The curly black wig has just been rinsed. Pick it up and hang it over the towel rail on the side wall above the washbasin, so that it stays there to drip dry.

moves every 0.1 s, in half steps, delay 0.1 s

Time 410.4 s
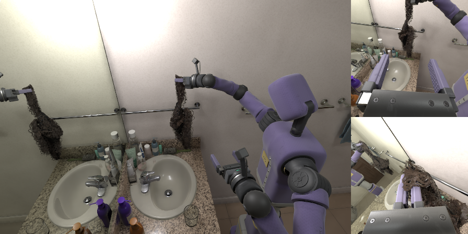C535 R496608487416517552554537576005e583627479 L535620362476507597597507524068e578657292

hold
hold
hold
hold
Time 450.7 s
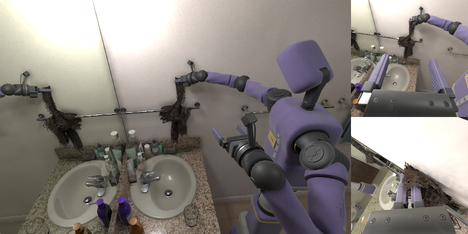C535 R495627524421537549561546564005e586615481 L535593362476507597597507524068e579628292

hold
hold
hold
hold
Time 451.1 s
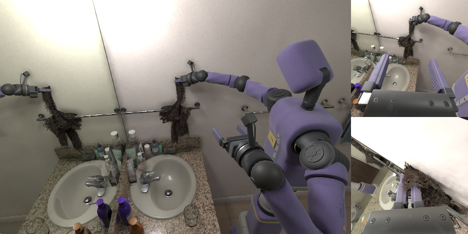C535 R495627524421537549561546564005e586615481 L535593362476507597597507524068e579628292

hold
hold
hold
hold
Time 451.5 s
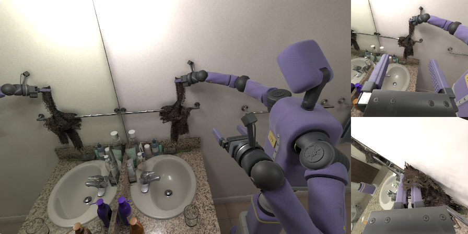C535 R495627524421537549561546564005e586615481 L535593362476507597597507524068e579628292

hold
hold
hold
hold
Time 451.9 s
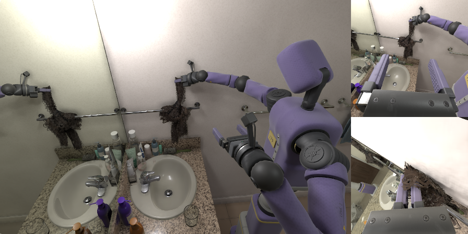C535 R495627524421537549561546564005e586615481 L535593362476507597597507524068e579628292

hold
hold
hold
hold
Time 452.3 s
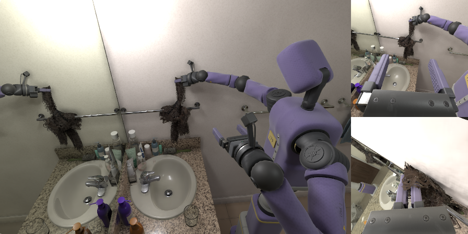C535 R495627524421537549561546564005e586615481 L535593362476507597597507524068e579628292

hold
hold
hold
hold
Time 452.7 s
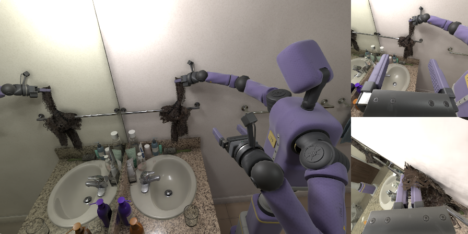C535 R495627524421537549561546564005e586615481 L535593362476507597597507524068e579628292

hold
hold
hold
hold
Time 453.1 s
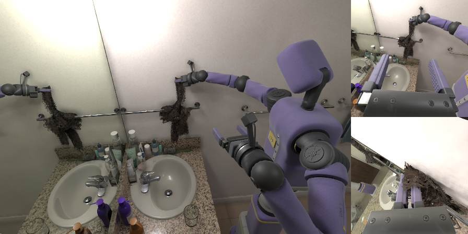C535 R495627524421537549561546564005e586615481 L535593362476507597597507524068e579628292

hold
hold
hold
hold
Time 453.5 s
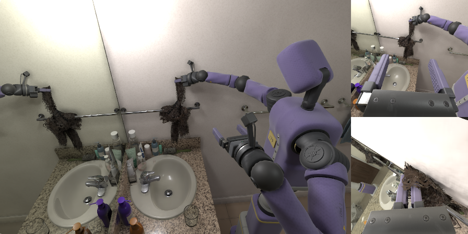C535 R495627524421537549561546564005e586615481 L535593362476507597597507524068e579628292

hold
hold
hold
hold
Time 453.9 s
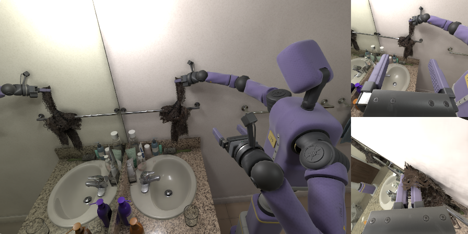C535 R495627524421537549561546564005e586615481 L535593362476507597597507524068e579628292

hold
hold
hold
R506504498494502502500
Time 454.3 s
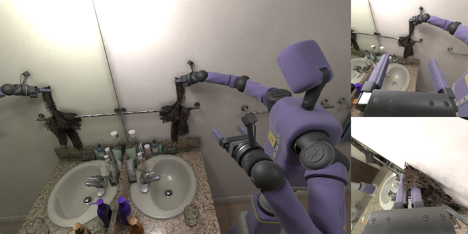C535 R495627524421537549561546564005e586615481 L535593362476507597597507524068e579628292

R508512498490506502500
R508516498486506505500
R508518496484506505500
R510520496484508505500
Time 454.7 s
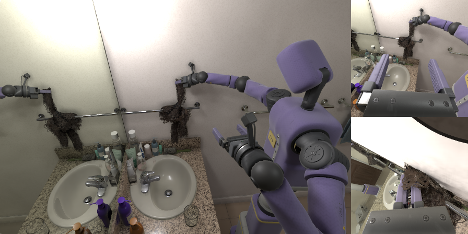C535 R496631524421539548562553558005e586615481 L535593362476507597597507524068e579628292

R510518494486508505500
R508518494486506505500
R508518494484506505500
R508520494484506503500
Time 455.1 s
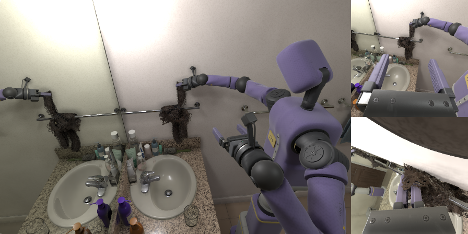C535 R497635523423542548563561549005e587616481 L535593362476507597597507524068e579628292

R508518494486506503500
R508516494486506505500
R508514494488506505500
R506508494
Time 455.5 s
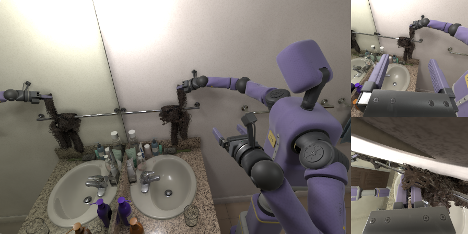C535 R498640523424545547563567539005e587617481 L535593362476507597597507524068e579628292

R504500496498502500500
hold
hold
hold
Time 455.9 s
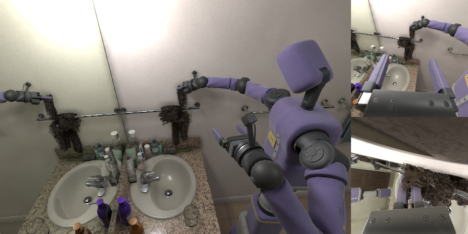C535 R498640523424545547563568537005e587618481 L535593362476507597597507524068e579628292

hold
hold
hold
hold
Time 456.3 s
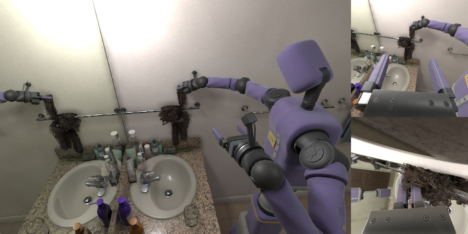C535 R498640523424545547563568537005e587618481 L535593362476507597597507524068e579628292

R504498496
hold
hold
hold
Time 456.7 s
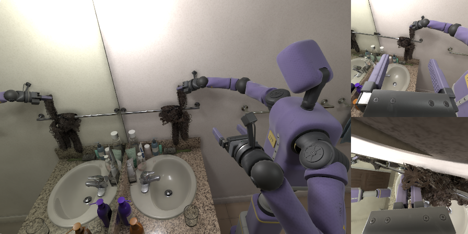C535 R498641523424545547563568537005e587618481 L535593362476507597597507524068e579628292

hold
hold
hold
hold
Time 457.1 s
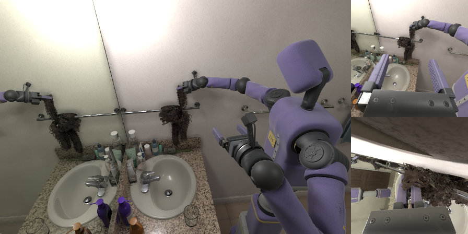C535 R498641523424545547563568537005e587618481 L535593362476507597597507524068e579628292

hold
hold
hold
hold
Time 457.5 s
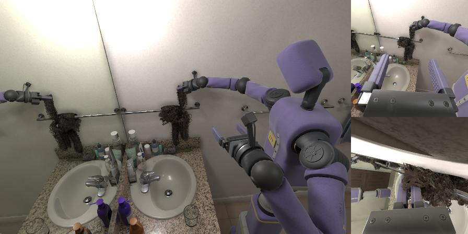C535 R498641523424545547563568537005e587618481 L535593362476507597597507524068e579628292

hold
hold
hold
hold
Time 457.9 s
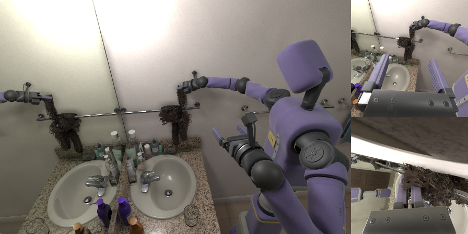C535 R498641523424545547563568537005e587618481 L535593362476507597597507524068e579628292

hold
hold
hold
hold
